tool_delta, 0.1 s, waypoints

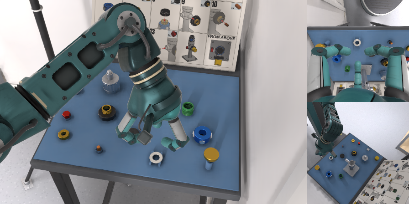R 0 528 384, -1 100 0, -76 0 65, 37, tips 0 -27 136, 23 13 136, -23 13 136. Base. Camera 613, 0 74 67, 100 1 0

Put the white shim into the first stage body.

R500501502500500500501t500500500i500500500m500500500 B500500500
